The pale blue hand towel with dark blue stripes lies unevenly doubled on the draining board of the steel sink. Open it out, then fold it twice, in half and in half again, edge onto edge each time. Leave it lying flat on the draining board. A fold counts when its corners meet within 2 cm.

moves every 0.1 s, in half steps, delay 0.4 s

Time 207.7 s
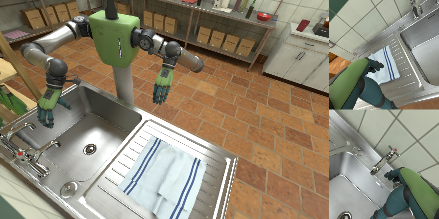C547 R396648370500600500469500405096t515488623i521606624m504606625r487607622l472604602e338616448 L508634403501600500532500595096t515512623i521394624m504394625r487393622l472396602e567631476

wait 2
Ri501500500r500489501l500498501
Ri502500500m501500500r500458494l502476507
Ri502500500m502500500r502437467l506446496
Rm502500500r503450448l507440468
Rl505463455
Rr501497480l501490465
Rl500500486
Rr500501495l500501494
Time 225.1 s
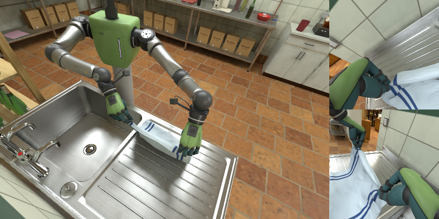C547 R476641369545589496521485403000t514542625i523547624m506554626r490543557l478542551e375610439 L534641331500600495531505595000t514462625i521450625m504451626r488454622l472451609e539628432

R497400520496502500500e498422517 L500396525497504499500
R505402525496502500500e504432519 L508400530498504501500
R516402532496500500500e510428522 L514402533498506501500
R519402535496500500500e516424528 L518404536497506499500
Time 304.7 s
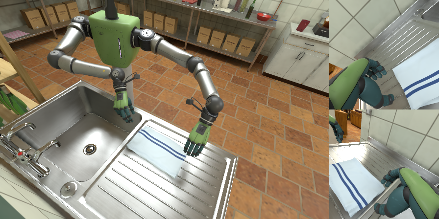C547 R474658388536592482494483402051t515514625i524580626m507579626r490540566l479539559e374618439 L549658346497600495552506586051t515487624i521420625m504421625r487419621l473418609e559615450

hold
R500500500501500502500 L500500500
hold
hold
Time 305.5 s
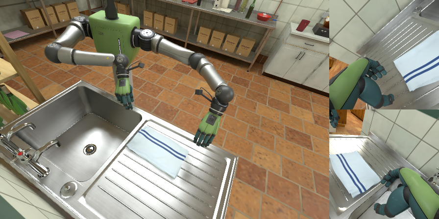C547 R472651400524596486497486401051t515514625i524580626m507579626r490540566l479539559e375610439 L558650353500600500551500586051t515487624i521420625m504421625r487419621l473418609e561612454

Re519578517
Re523574521
Re527572524
R501502502e531568526
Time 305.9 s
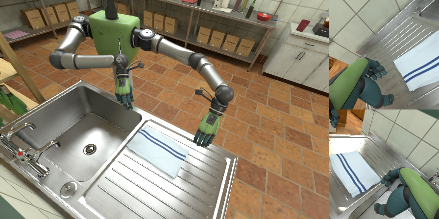C547 R472651400524596486497486401051t515514625i524580626m507579626r490540566l479539559e376621440 L558650353500600500551500586051t515487624i521420625m504421625r487419621l473418609e561612454

R504504503498500501500e527554524
R507508505490498503500e507520508
R513514507481496504500e488490495
R518520508475494505500e483476489
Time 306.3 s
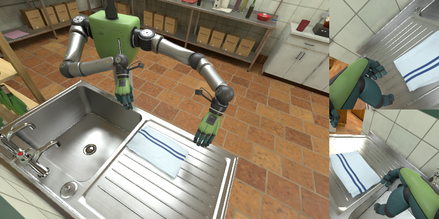C547 R472650400524596486497486401051t515514625i524580626m507579626r490540566l479539559e381638444 L558650353500600500551500586051t515487624i521420625m504421625r487419621l473418609e561612454

R522526511472492507500e486472487
R524528514468492509500e494476490
R524528514467492507500e503490496
R524530514467490507500e509508504
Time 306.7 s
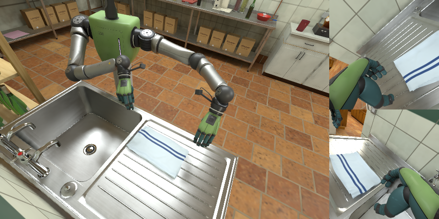C547 R474652401523595479499479402051t515514625i524580626m507579626r490540566l479539559e383643446 L558650353500600500551500586051t515487624i521420625m504421625r487419621l473418609e561612454

R524530514468490509500e512522509
R524530514468490509500
R526532513467492507500
R526530513467492507500
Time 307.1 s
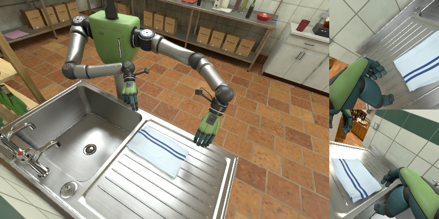C547 R479658403519589459506457410051t515514625i524580626m507579626r490540566l479539559e382639445 L558650353500600500551500586051t515487624i521420625m504421625r487419621l473418609e561612454

R524532514468490509500e517524514
R524532514467490507500e516538521
R523530512467492507500e516544525
R523530512468492509500e515542526
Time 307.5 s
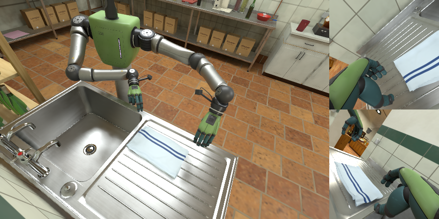C547 R484664405518577439515436424051t515514625i524580626m507579626r490540566l479539559e385643447 L558650353500600500551500586051t515487624i521420625m504421625r487419621l473418609e561612454

R519526510472492507500e511536524
R516520507480494504500e509528520
R510514506486496503500e506520515
R505508504
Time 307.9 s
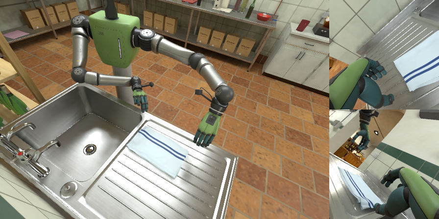C547 R489670407518560422524421444051t515514625i524580626m507579626r490540566l479539559e389650451 L558650353500600500551500586051t515487624i521420625m504421625r487419621l473418609e561612454

hold
hold
L487514498500498500500t500504500i500496500m500496500r500496500l500496500
L470530496498496501500t500509500i500491500m500490500r500491500l500491499
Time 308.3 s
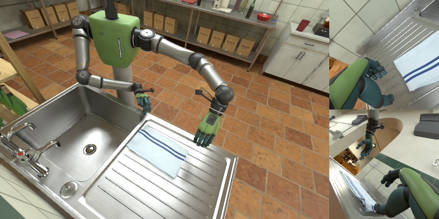C547 R493674409520547414529414459051t515514625i524580626m507579626r490540566l479539559e391657455 L558650353500600500551500586051t515487624i521420625m504421625r487419621l473418609e561612454

L458542494498494501500t500514500i500486500m500485500r500486500l500488497
L452548492500492500500t500517500i500484500m500483500r500486500l500487495
L449552490500492500500t500517498i500484498m500483500r500483500l500488495
L446554489498492501500t500513497i500488497m500487499r500486499l499489495
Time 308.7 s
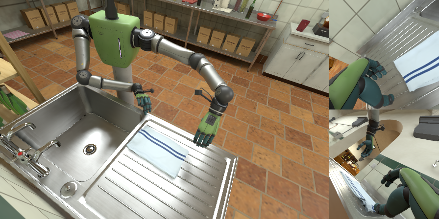C547 R493675409520547414529413460051t515514625i524580626m507579626r490540566l479539559e391657455 L557652352500600500550500587053t515487624i521419626m504420625r487418621l473417609e561612454

L447554491498490501500i500493498
L449556492498492501500e493508492
L456558490498494501500
L463556491
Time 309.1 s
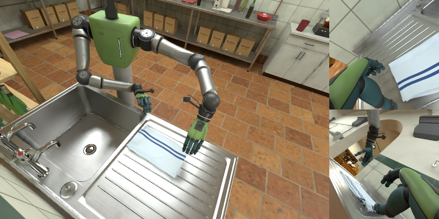C547 R493675409520547414529413460051t515514625i524580626m507579626r490540566l479539559e391657455 L546662351500600500546500589092t515507624i521400625m504399625r487400622l473400605e561615455

L476550495500498500500
L485538497500498500500
L495520498
hold
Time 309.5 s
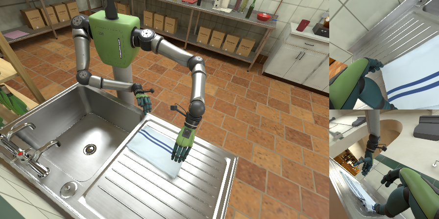C547 R493675409520547414529413460051t515514625i524580626m507579626r490540566l479539559e391657455 L535674348499600498540502592096t515514622i521393623m504392624r487391621l472396602e560617453

hold
L500500500
L500504500
L500516500502500499500
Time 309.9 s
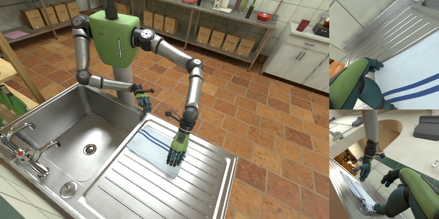C547 R493675409520547414529413460051t515514625i524580626m507579626r490540566l479539559e391657455 L531683348499600498539502592096t515514622i521393623m504392624r487391621l472396602e558620451

L500526500503500498500
L499528498503498498500
L499526498503498498500
L500516500
L500508500
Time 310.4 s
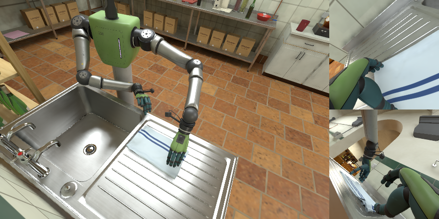C547 R493675409520547414529413460051t515514625i524580626m507579626r490540566l479539559e391657455 L531684347499600499539502592096t515514622i521393623m504392624r487391621l472395602e558620451

L500504500
L502504499
L509504495
L517504490
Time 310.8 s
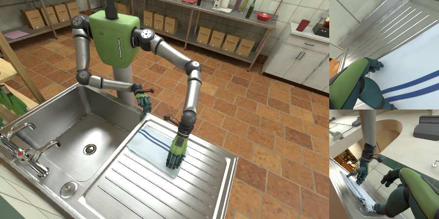C547 R493675409520547414529413459051t515514625i524580626m507579626r490540566l479539559e391657455 L531689347501600501538499592096t515514622i521393623m504392624r487391621l472395602e557622449

L526506485
L533506482
L536504478
L536504478
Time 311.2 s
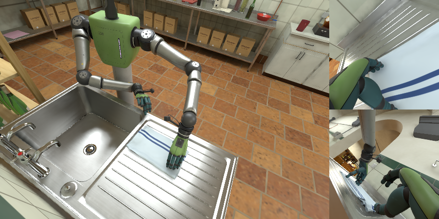C547 R493675409520547414529413460051t515514625i524580626m507579626r490540566l479539559e391657455 L532690347501600501538499592096t515514622i521393623m504392624r487391621l472395602e556623449

L531506482m500501501
L524504486
L516504491
hold
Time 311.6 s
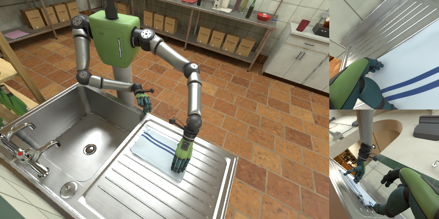C547 R493675409520547414529413460051t515514625i524580626m507579626r490540566l479539559e391657455 L539690343500600500538500592096t515514622i521393623m504391624r487391621l472395602e554625446

hold
hold
R492500507503498501500 L501482502
R483500514506498499500e474516507 L497458504503500501500m499502501
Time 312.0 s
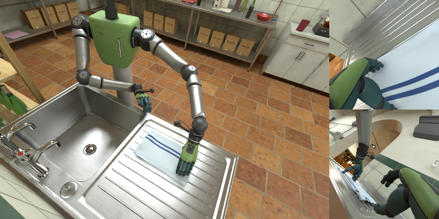C547 R493675409520547414529413460051t515514625i524580626m507579626r490540566l479539559e391657455 L544690340500600500538500592096t515514622i521393623m505391624r487391621l472395602e551626443

R473500522511498499500e461530517 L483444507m499501500
R466500530513496499500e453536522 L466446517500502500500
R461500533514496501500e448538526 L447466527m500499499
R461500533514496501500e450538530 L429488537
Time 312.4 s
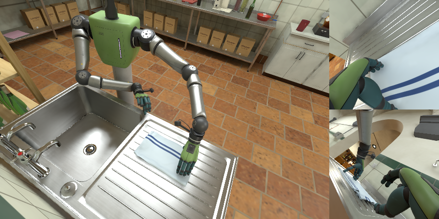C547 R492675410521548415530414459051t515514625i524580626m507579626r490540566l479539559e390657455 L544688340501600501538499592096t515514622i521393623m504392625r487391621l472395602e551625443

R463500532515496498500e454536533 L423498538
R461500533515496498500e456536536 L424502540
R461500533516496500500e459532537 L427504538
R465500531514496501500e462520526 L431508536
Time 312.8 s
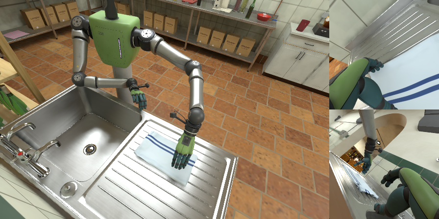C547 R484675417523557421531419451051t515514625i524580626m507579626r490540566l479539559e381664460 L535679344500600501539499592096t515514622i521393623m503392624r487391621l472395602e556620447

R471500523512496500500 L450520526
R479500516509498500500 L470530517
R490500508 L488522507
L497508502
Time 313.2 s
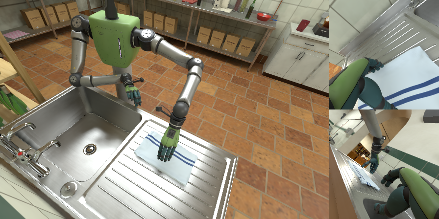C547 R476675424525566429532425442051t515514625i524580626m507579626r490540566l479539559e371672467 L518679353500600501539499592096t515514622i521393623m504392624r487391621l472395602e559619452

R500500500
hold
L500502500
L500514500500498500500
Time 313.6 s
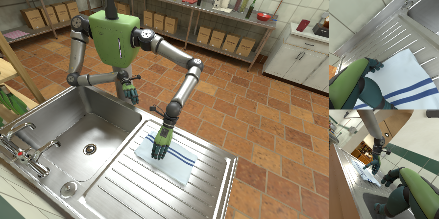C547 R472675427526569433533428439051t515514625i524580626m507579626r490540566l479539559e366673469 L513684356500600501539499592096t515514622i521393623m504392624r487391621l472395602e559620452

L500526500498498501500
L500528500
L500522500497500499500
L500514500
L500508500
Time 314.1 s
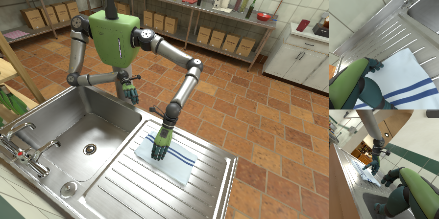C547 R472675427526569433533428439051t515514625i524580626m507579626r490540566l479539559e366673469 L512686356500600501538499592096t515514622i521393623m504392624r487391621l472395602e559620452

L500504500
L498504501
L491504505
L483504510
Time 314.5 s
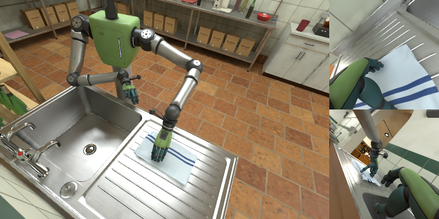C547 R472675427526569433533428439051t515514625i524580626m507579626r490540566l479539559e366673469 L512690356500600499538501592096t515514622i521393623m504392624r487391621l472395602e559621452

L475504516
L470504519m501501501
L468504520t501500501
L466506521
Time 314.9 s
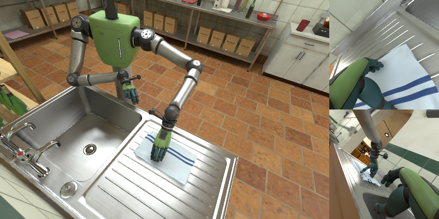C547 R472675427526569433533428439051t515514625i524580626m507579626r490540566l479539559e366673469 L511691357500600499538501592096t515514622i521393623m503392624r487391621l472395602e559622452

L468506520
L466506521
L466506521
L466506521t502499500
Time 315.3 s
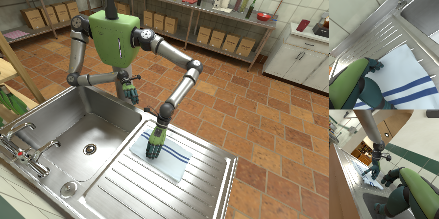C547 R472675427526569433533428439051t515514625i524580626m507579626r490540566l479539559e366673469 L505691360500600499538501592096t514514622i521393623m504392624r487391621l472395602e559622452

L470506519
L475506516
L485506511
Lt501499501
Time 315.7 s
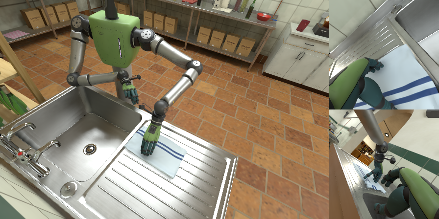C547 R472675427526569433533428439051t515514625i524580626m507579626r490540566l479539559e366673469 L498691365500600499538501592096t514514622i521393623m504392624r487391621l472395602e559622452

Lm501502501
hold
hold
L497506504t501500500
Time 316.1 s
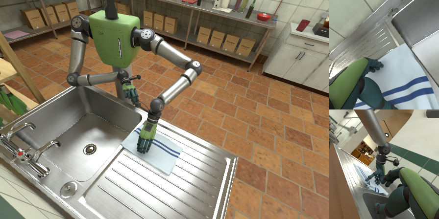C547 R472675427526569433533428439051t515514625i524580626m507579626r490540566l479539559e366673469 L493691367500600499538501592096t515514622i521393623m504391624r487391621l472395602e558623452

L490506508
L482506512
L475506516
L471506518
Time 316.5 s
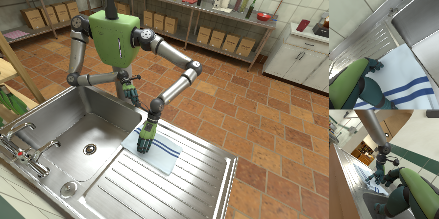C547 R472675427526569433533428439051t515514625i524580626m507579626r490540566l479539559e366673469 L493691367500600499538501592096t515513623i521393623m504392625r487391621l472395602e558623452

L471506518504500500500m500502500
L471506518
L471506518
L475506516
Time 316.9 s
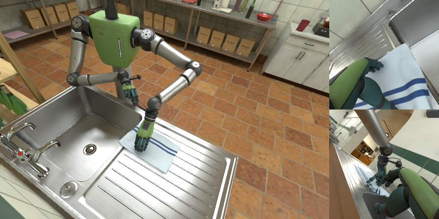C547 R472675427526569433533428439051t515514625i524580626m507579626r490540566l479539559e366673469 L489691370500600499538501592096t515514622i521393623m504392625r487391621l472395602e558624451

L485506511
hold
Lm501501500
Lt500500499
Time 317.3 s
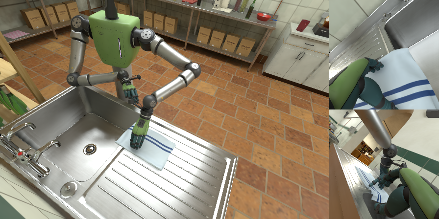C547 R472675427526569433533428439051t515514625i524580626m507579626r490540566l479539559e366673469 L483691373500600500538501592096t516514622i521393623m504392624r487391621l472395602e557625450

hold
hold
Lt500499500m501500500r500502501l500501500
Lt500493502i500503501m500501500r500505501l500502501
Lt500486504i500506502m500503501
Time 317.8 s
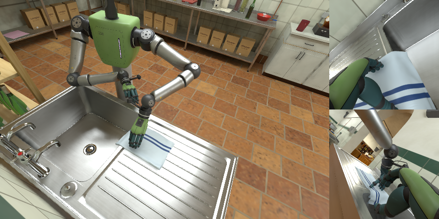C547 R472675427526569433533428439051t515514625i524580626m507579626r490540566l479539559e366673469 L482691374500600500538500592096t515514622i521393623m504392624r487391621l472395602e556626450

Lt500484504i499508502m500504501
hold
Lt500485503i500507502m500509501r500503500l499500500
Lt500490502i500508502m500509502r500508500l500504502
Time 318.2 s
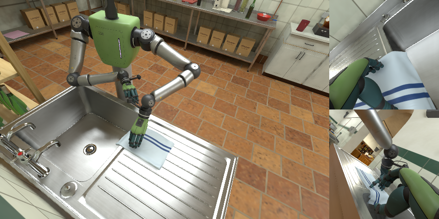C547 R472675427526569433533428439051t515514625i524580626m507579626r490540566l479539559e366673469 L482691374500600500538500592096t515511622i521394624m504392623r487395622l472399604e556626450

Lt500495501i500505501m500506501r500509500l500504502
Lt501500500i500501500
Lt501502500m500501500
Lt501503499l500501500
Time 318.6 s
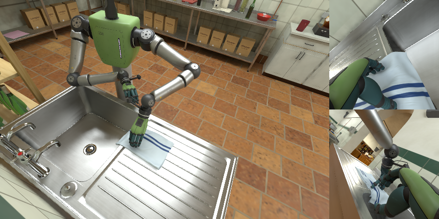C547 R472675427526569433533428439051t515514625i524580626m507579626r490540566l479539559e366673469 L481690374500600500538500592086t514500626i521401626m504398625r487398622l472401605e556626449

Li500499499m500499500
Lt500502499
L506508499m500501500r500501500
L515508494r500502500l499498499
L527506487
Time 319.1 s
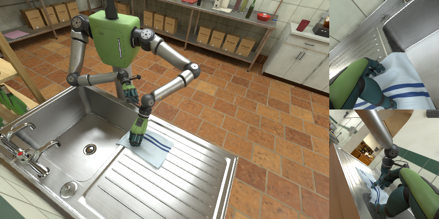C547 R472675427526569433533428439051t515514625i524580626m507579626r490540566l479539559e366673469 L481690374500600500539500592083t515501626i521404626m504401625r487406622l472405607e556626449

L534506483t500499500
L537506480
L537506480
L537506480i500501500r500501500
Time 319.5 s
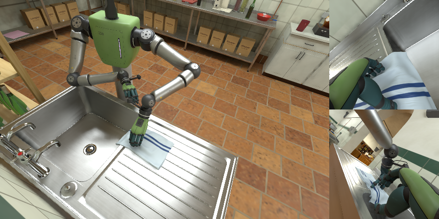C547 R472675427526569433533428439051t515514625i524580626m507579626r490540566l479539559e366673469 L482690374500600500539500592087t515504625i521403625m504401625r487407622l473409608e556625450

L538504479
L538504479m500501500
L537506480l499497499
L538504481m500501500
